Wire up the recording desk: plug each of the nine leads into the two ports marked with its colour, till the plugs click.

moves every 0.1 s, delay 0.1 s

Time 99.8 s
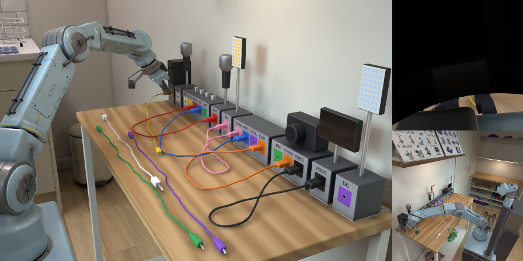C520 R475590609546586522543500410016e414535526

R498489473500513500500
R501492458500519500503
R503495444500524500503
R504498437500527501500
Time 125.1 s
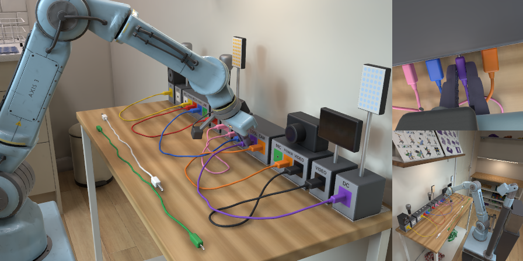C520 R534591485545587521542500409011e440511456

R514504506
R513504505
R507502503
R502500500
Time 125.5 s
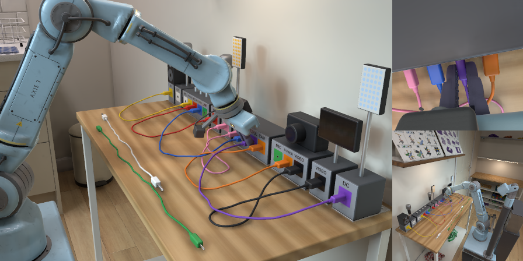C520 R534591485544588520542500409011e440511457

R501500500
R500500500
hold
hold
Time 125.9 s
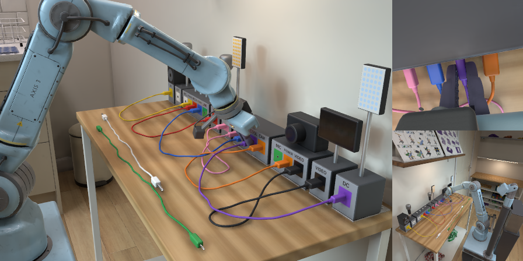C520 R534591485545587521542500409011e439511456

R501500500500500500510
R501500500500500500505
hold
R500500499
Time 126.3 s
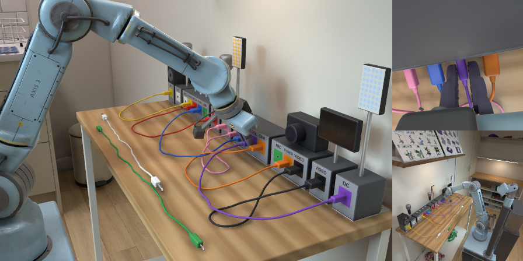C520 R535591485545587521542500409016e439511456

R498496499
R495489498
R487486503500496500504
R477489514500490500500
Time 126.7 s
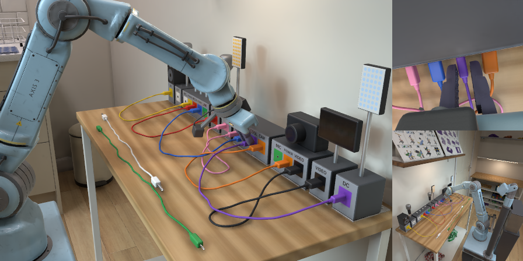C520 R533588484545587521543500410016e436509456

R465492526500485500500
R455495535500481500500
R449498539500478500500
R448500539500478500500
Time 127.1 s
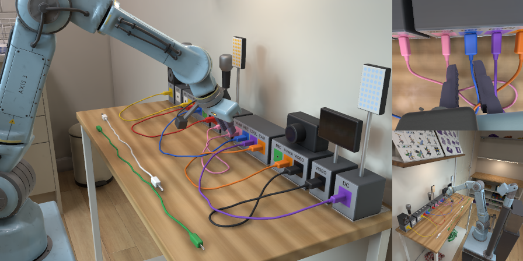C520 R517585496539586531563499423020e425505455

R449501539500478500500
R448501539500478500500
R448501538500478501500
R448500538500478501500
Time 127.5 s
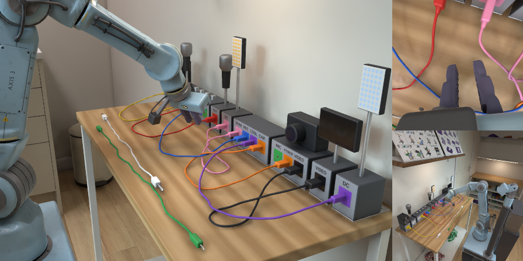C520 R494585513527586542585499447020e415502456

R448500539500477500500
R447500539500477500500
R448500538500478501500
R448501537500478501500
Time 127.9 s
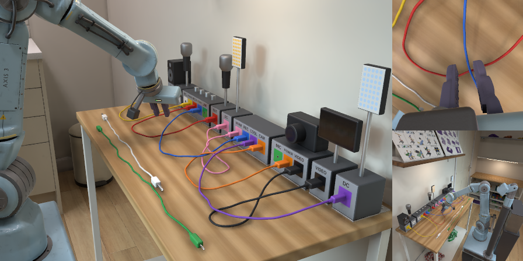C520 R471585529512587549598499478020e409501458

R448501538500478501500
R449500537500479500500
R448502537500478500500
R448504537501478501500e517504510
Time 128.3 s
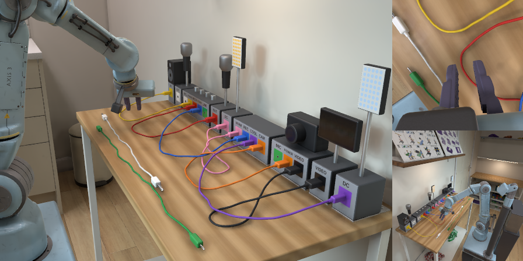C520 R448585546495587549599499511020e410502462

R454509533501480501500
R462514526500483500500
R473514519500487500500
R490507508
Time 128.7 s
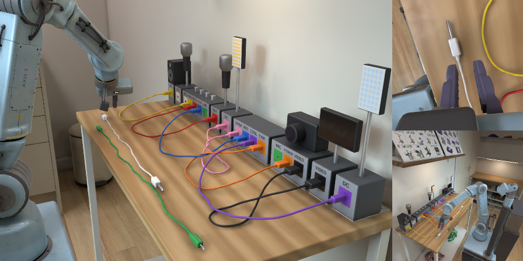C520 R429590559481587546592500539020e419504468

hold
hold
hold
R500500500
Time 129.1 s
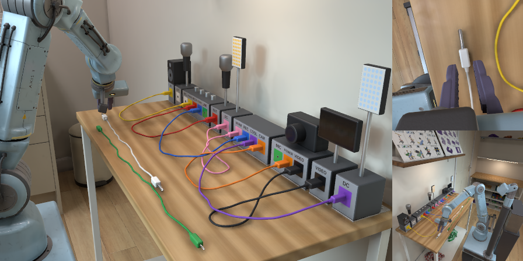C520 R428591560479586546591500541020e419505468

R500502501
R499511505
R498521508
R498520506500499500500
